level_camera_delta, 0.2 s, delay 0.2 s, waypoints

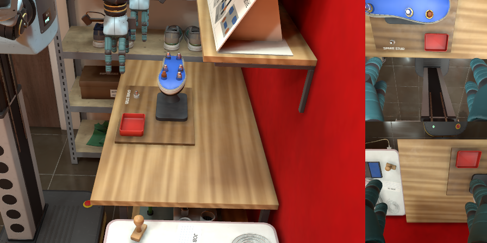R -162 520 1061, 0 100 0, -2 0 100, 112, tips 19 -66 131, 19 66 131, -19 66 131, -19 -66 131. L -123 547 1341, 0 100 0, 2 0 -100, 112, tips 19 66 131, 19 -66 131, -19 -66 131, -19 66 131. Base. Camera 940, 3 57 82, 100 -5 0

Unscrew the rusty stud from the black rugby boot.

R502501500500500500500 L506507499500500500485t500488500i500512500m500512500r500488500 B500500500
